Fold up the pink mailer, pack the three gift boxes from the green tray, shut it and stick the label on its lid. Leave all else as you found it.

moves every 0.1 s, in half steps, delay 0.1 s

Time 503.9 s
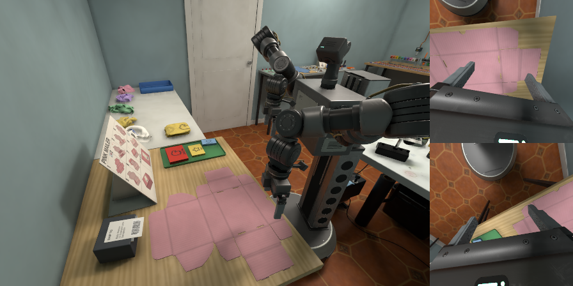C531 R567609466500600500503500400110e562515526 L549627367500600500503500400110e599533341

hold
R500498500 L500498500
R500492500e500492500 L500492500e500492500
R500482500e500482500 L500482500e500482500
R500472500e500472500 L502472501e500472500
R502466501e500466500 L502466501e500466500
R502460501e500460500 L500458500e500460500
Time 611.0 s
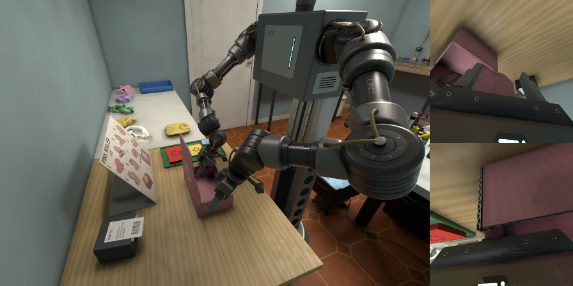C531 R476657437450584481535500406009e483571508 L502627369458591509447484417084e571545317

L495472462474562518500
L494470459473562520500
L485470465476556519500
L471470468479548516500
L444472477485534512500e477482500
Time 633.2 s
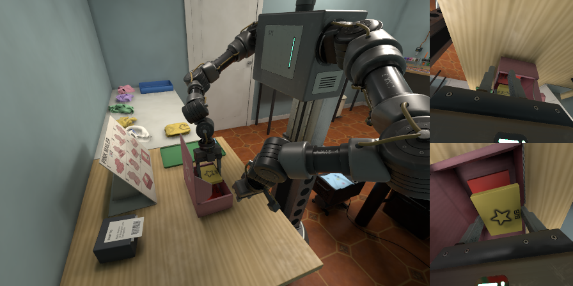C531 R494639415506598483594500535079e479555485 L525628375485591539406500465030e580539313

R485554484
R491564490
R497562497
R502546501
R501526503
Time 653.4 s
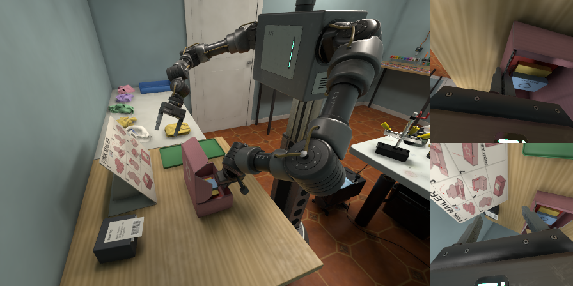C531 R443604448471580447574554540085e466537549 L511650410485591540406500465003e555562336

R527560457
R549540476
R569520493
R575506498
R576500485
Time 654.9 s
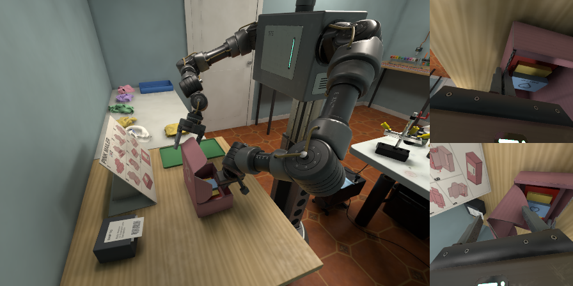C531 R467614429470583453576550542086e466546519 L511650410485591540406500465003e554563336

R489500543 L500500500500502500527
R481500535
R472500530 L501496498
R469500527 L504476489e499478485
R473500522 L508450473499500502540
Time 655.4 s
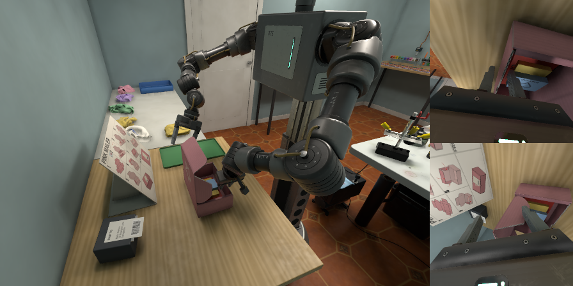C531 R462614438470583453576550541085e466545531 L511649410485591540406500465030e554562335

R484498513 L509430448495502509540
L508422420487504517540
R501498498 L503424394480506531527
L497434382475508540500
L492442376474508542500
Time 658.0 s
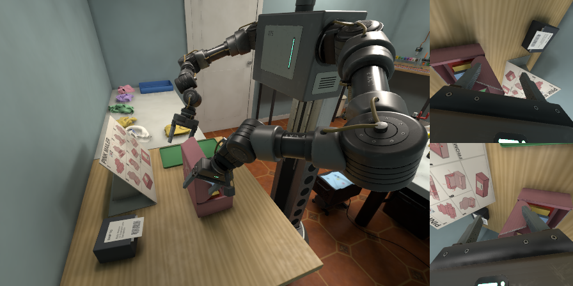C531 R459614441470583453576550541085e466545535 L485614371447583516415450481085e566539317

R529500474 L508500537
R535502468500498500479e499504461 L508502548500498500480
R538506467e500506460 L507506550499498502500
R537510473499500502500 L509510546
R538518488498502506500 L519518535498498506500
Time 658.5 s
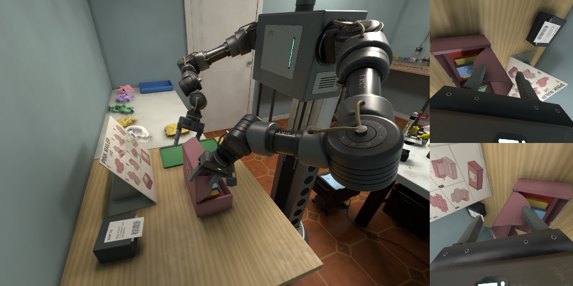C531 R467615434471583453576550542085e466546527 L487615381446583515416449481065e562542320

R540524502497502509500 L531524526495498509490
R538528512496502511481 L540532519494498511500
R538532514495502513500 L541536517494498511500
R535540515497502514500 L538542512493498512500e554548505
R533544514497502514500e518530515 L534546511493498512500
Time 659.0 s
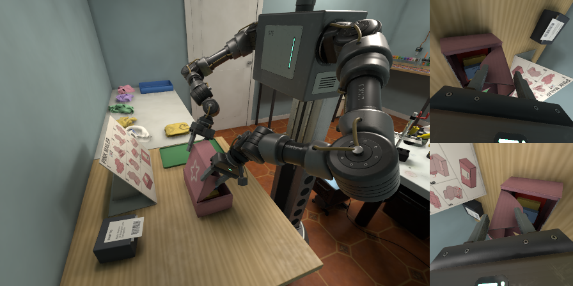C531 R477622435462579451571558539056e470555527 L496622387439579511421442482056e567551321

R528546517495502513500e511514506 L530550505494498511500
R521544518496502511500e502504494 L529548498497498509500
R511538517497502508500e499500485 L521538495497498509500
R505528510499502504500e498500482 L513528494
R500516504e500500489 L504518495
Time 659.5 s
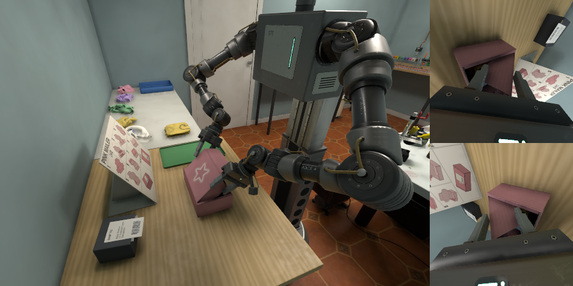C531 R483633439454574450566566537056e473559527 L503633388433574507426434483056e579563325

hold
R498502499500500500500 L500502500
R500500500
hold
hold
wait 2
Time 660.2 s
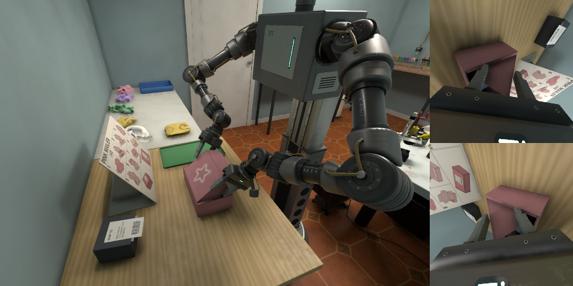C531 R483634439453573451566566536055e473559526 L503634388432573506427434483056e581564325

R501500498
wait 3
L499488480500500500508
L491472461
L466440458
L446420472503498499512
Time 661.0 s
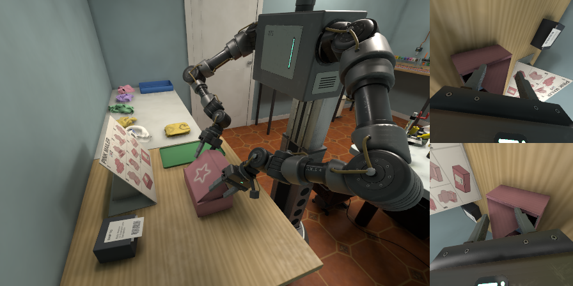C531 R483634439453573450566566536056e473559526 L502630383432574506427434483064e582561323

L442428489510492491500
L450454503518486479500
R499500502 L462486516531478469500e403452514
L474508525539470459500e408468524
L482518532543466454500
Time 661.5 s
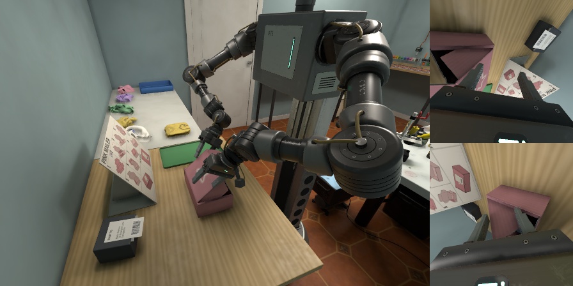C531 R483634439453573450565566536056e473559526 L489618382444582512421451464076e565547320

L482518536543466454500
L480518537544466455500
L482518538544466455500
L480516537544468455500
L480514537544468456500
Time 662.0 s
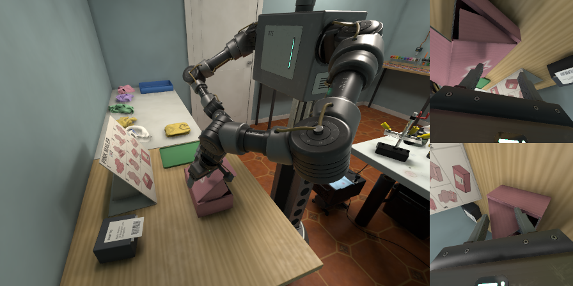C531 R483634439453573450566566536056e472559526 L484623392473590534428505431076e549546328

L479514539544468456500
L479514541541468458534
L478522549537472464500
L478532554527478472500
L484548554516488485500
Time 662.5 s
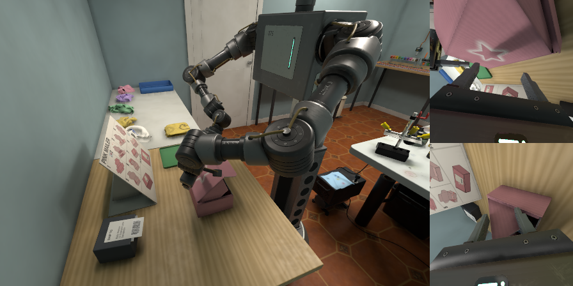C531 R483634439453573450566566536056e472559526 L478628403492579561459553426098e540552340

L490554545
L499546527500500500500
R500500504500500500510 L503528510
R495496524 L503514499
R492488544500500496500 L503506499
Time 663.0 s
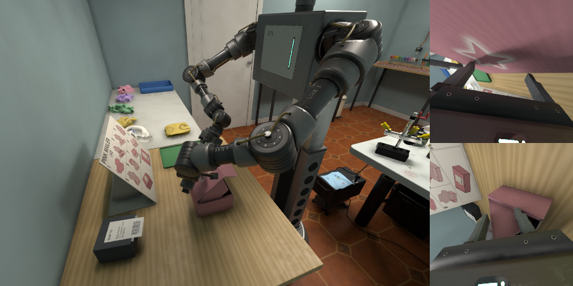C531 R483634440453573450566566536055e472559526 L477638411494576564464558427110e535559350

R509472552493496478500e489466581
R531458554485492458497e488446598
R550448548480490444500
R562444540479490435485
R565446526481490436500
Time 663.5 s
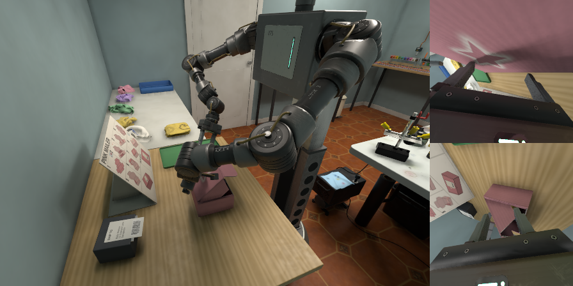C531 R489625453480578440582547534046e470548545 L477639411493576564464558427110e535559350

R563446508483490441460
R557454472489494453500
R549464435495496468500e475488433
R544478403500498487500e469500386 L500502500
R537492388504502506500e476508357
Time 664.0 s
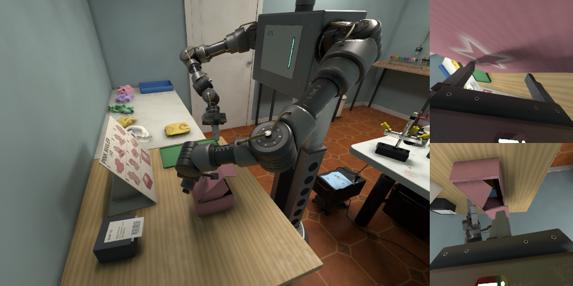C531 R504613447514572432592515535000e467539549 L477639411493576564464558427110e535559350

R537506382508504524500
R535516387510506536500
R529518409508504535500
R520514435504504529500e524506377
R510506467502502518500e515500431
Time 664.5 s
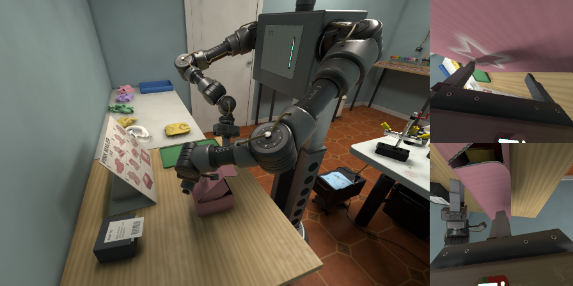C531 R512616419495578437588533534000e466543507 L477639411493576564464558427110e535559351

R502502490
R497500501
hold
hold
hold
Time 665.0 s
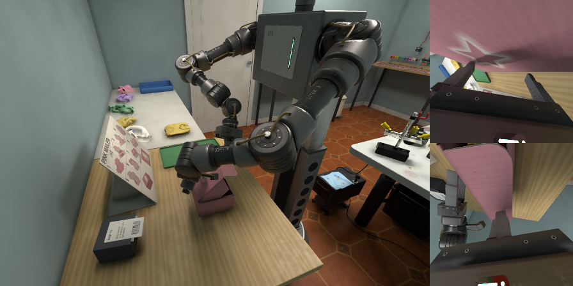C531 R513617417490578438586538533000e468543498 L477639411493576564464558427110e535560351

L503500499
L503500499
hold
hold
hold
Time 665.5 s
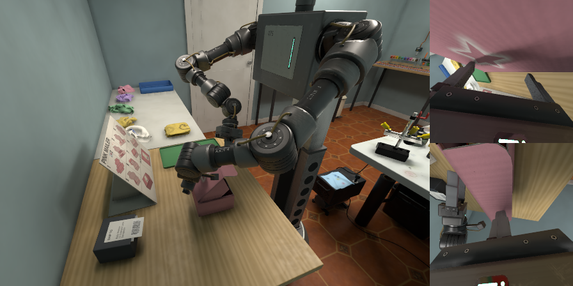C531 R513617417490578438586538533000e468543498 L477639411493576564464558427110e536560350

R506510500500502500500 L506500502500502500500
R513522500500506500500 L511498506500506500500
R521538501500508500500 L516498510500508500500
R523548502500508500500 L517498511497508501500e500492494
R511552500500506500500e519538501 L514498507497506501500
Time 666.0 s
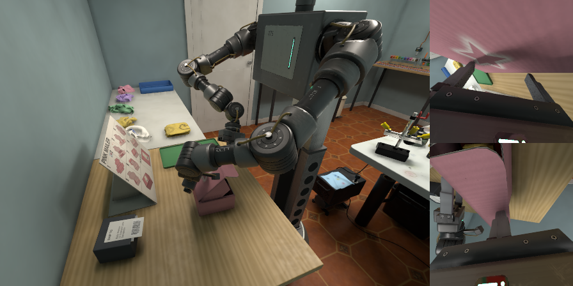C531 R516622417488578438588537530000e470548498 L479638412496576565462559429110e536559350

R495550496e514526503 L508498503500504500500
R476544491e506514507
R464536489e500504506
R463524491
R470516493 L500502500
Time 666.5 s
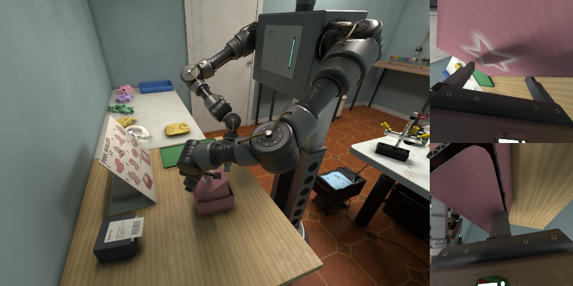C531 R512633415487578438588537528000e473554499 L481638413497577564460558429110e536558349

R484510496 L500506500
R494510500502502501500 L502512501
R500514500 L502520501
R502516501 L504526501
R506516502 L504530501
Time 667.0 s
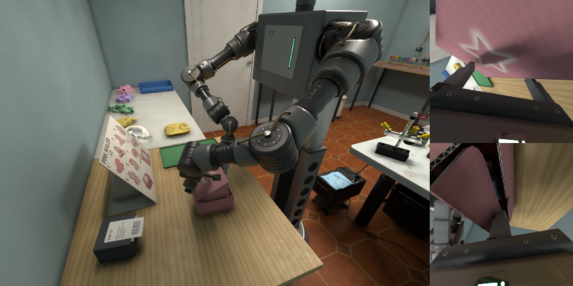C531 R510636414487578439589537528000e473555499 L480640412496577564459557429110e535559350

R508514503 L505528504
R506510502 L505528504
R502506501 L505528504
hold
L506518502
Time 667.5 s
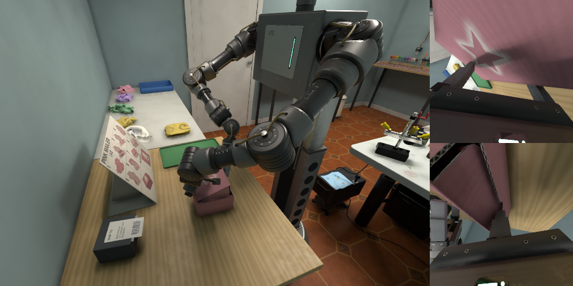C531 R512640415487578439588537528000e475558499 L480644412497576565459559430110e534561353

R496496499
hold
R498494499
R503492503
R508488507
R512478515499502497500
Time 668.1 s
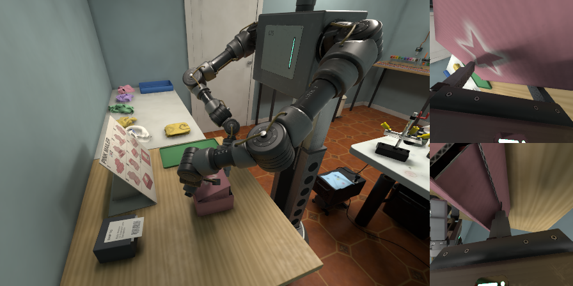C531 R513639415487578439589537528000e475558499 L480644412497575566459559430110e534561353

R511470521500502494500e486484514
R498458529502502490500e475466523
R480452531501502485500 L502504501
R462460522501502485500 L500484494
R450476509502502488500 L497460478498500499460
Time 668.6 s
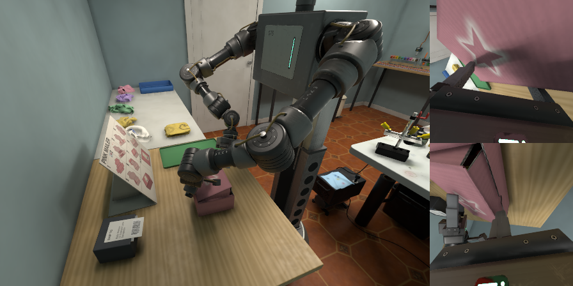C531 R513631421491579439591531527000e471552505 L480645412497576565459559430110e534561354

R452498497 L499446444499500502460
R462518493 L510452410500498500460
R479532492 L515462390500496500460
R494538498e509520499 L515472390504494499460
R502536501 L507480405508486501460
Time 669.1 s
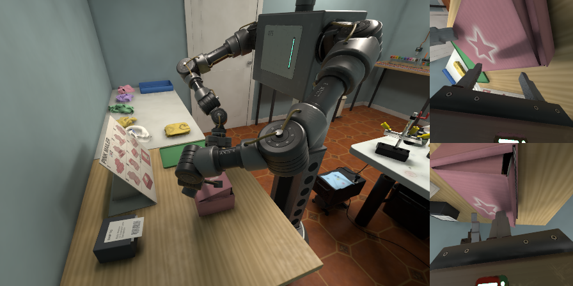C531 R502631421495580440593526526000e468549510 L482635396496577564460558429074e539554341

R499532502 L494482423515474501465
R497528501 L481488446523460502500
R497526501 L470492461528448504500
R500522500 L465496472531442503500
R500514500 L463494474533438504500
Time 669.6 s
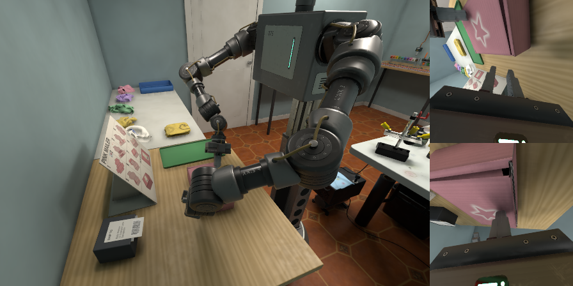C531 R502639422495580440593526526000e470554510 L479630378476566572479569430025e552556332

R500506500 L460494475535436504500
R497502501 L461494473534436506500e579558510
R489494507502500494500 L461494473534436506500
R477482517502500490500 L462494469533436504500
R463468527502500484500 L462496469535436504500
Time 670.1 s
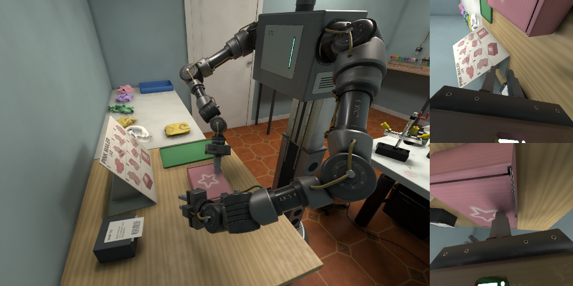C531 R502640422496580441593524526000e471554510 L469629370435543563511587451025e571570333

R453460536504500478500e469442538 L462494469534436506500
R446460538506500479500 L467496469534436506500
R443462539504498482500 L467500467533436504500
R441466540504498484500 L461518473528446504500
R439470539503500486500 L456536482522460504500
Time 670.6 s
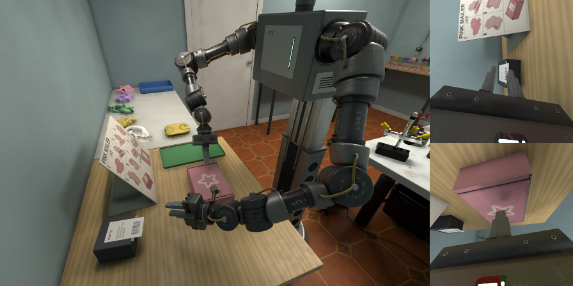C531 R489631431509582443596508527000e464541520 L460628361408527528525596490025e584586347

R450480533503500491500 L455548496512478502500
R463486525502500494500 L460548504
R479492511 L477532504
hold
L502500501
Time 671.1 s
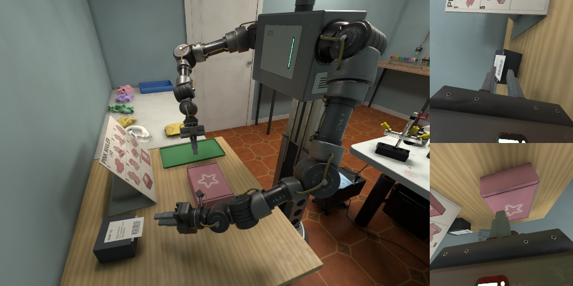C531 R478626438516582445596500527000e462534529 L451638359403523513523597505025e573591360

hold
hold
hold
L497502501
R500502500
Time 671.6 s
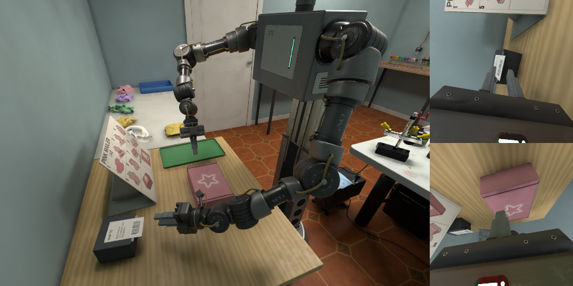C531 R478626438515582445596500527000e462534528 L451638359403523513524597505025e573591360

L499500502
hold
hold
hold
L488504498
L475508493
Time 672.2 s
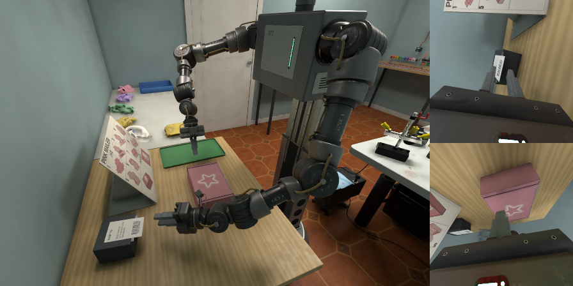C531 R478626438515582445596500527000e462534528 L450638359403523513524597505025e573591361

L459510491
L451514488
L453510489
L463506491
L472502494
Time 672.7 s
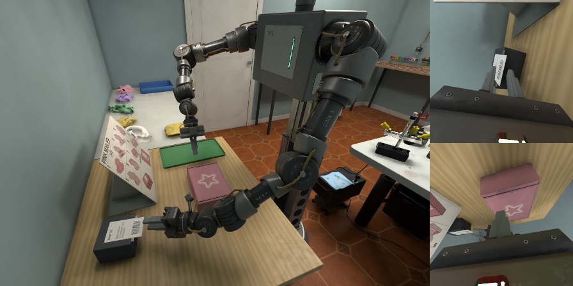C531 R478626438515582445596500527000e462534528 L440641357403522513523597505025e557586364

L480500497
hold
hold
hold
L500500500501500498492
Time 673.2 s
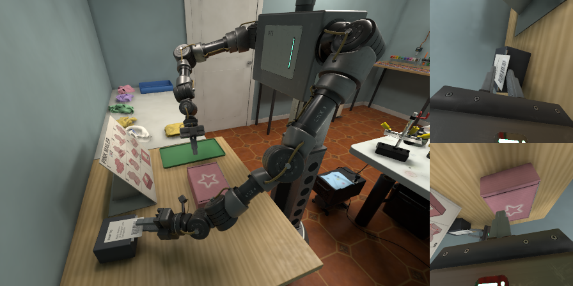C531 R478626438515582445596500527000e462534528 L436641356403523513524597505025e549582366

L500500500
L500500500500500500492
L500500500500500500493
L500500500500500500495
L500500500500500500497
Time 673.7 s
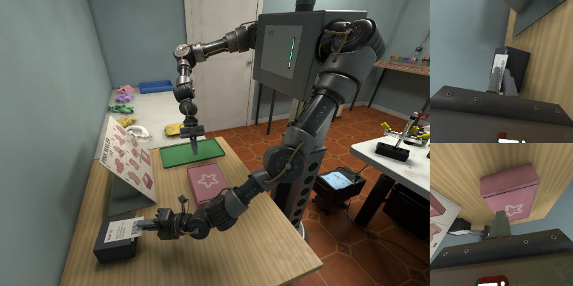C531 R478626438515582445596500527000e462534528 L436641356404523513524597505009e549582365

L502500501500500500497
hold
hold
hold
hold
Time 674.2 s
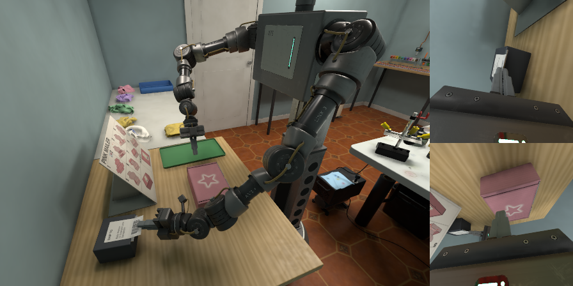C531 R478626438515582445596500527000e462534528 L436641356404523513524597505000e549582365

hold
L500500500
hold
hold
L506488500
L512472502
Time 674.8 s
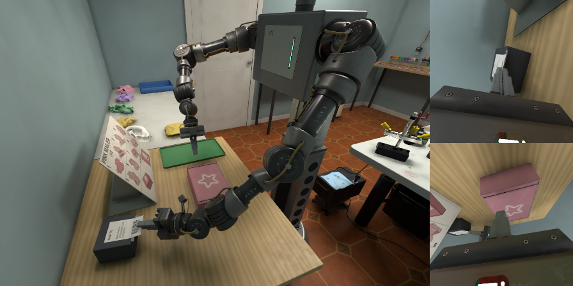C531 R478626438515582445596500527000e462534528 L436641356404523513524597505000e549582365

L526458510
L540446519e588528468
L560452541500500500500e603532476
L574462559501498498500
L588470575501498498500
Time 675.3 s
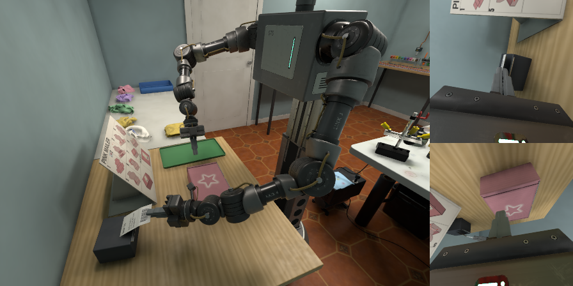C531 R478626438515582445596500527000e462534528 L446630362404525513525597505000e569589359

L592472581501498498500
L593474583501498498500
L593476583501496498500e595518526
L590478584501496498500
L587482587501498498500
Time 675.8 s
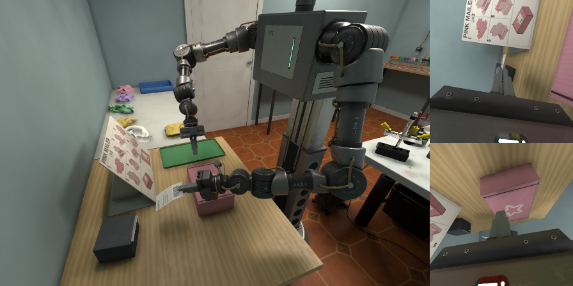C531 R478626438515582445596500527000e462534528 L470624383404528510528596506000e597597364

L583488594501498496500
L579492597501496496500
L576496600501496496500
L570498598501496496500
L558500581501496496500
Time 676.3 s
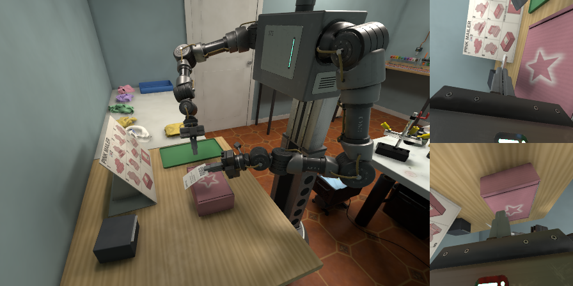C531 R478626438515582445596500527000e462534528 L492621408405531507532594508000e617600380

L542500560e535498555
L521500531e516498525
L507502509e505500508
hold
hold
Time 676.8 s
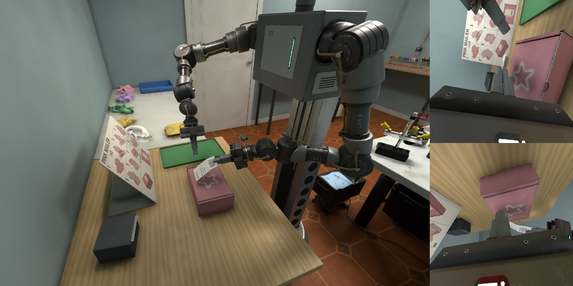C531 R478626438515582445596500527000e462534528 L499621418406532506533594509000e625600393

hold
hold
hold
L502498501
hold
hold
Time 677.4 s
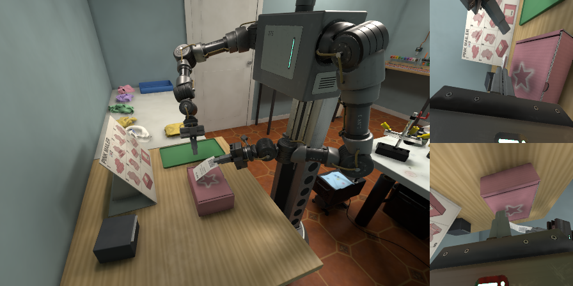C531 R478626438515582445596500527000e462534528 L499621418406532506533594509000e625600392

L500500500
hold
R503502491501500498500e499496487 L500508500500498500500
R506506472501498496500 L498522499500496500500
R510512448502498494500 L500540500500496500500
R516518427503496491500 L502554501500496500500
